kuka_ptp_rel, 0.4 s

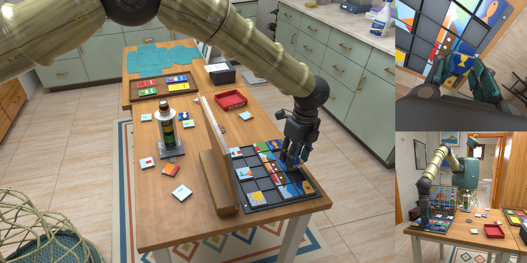R joints 116 28 -15 61 2 -51 77, 830 -687 72, 0 0 -100, 94 -33 0, 45. Torso joints 662. Base. Camera 238 -891 653, 53 57 -63, 70 -71 -6

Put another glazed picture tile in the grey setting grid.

PTP_REL {A1 -1.11, A2 0.45, A3 -2.28, A4 0.28, A5 3.17, A6 1.45, A7 8.10}
GRIP(30.2)
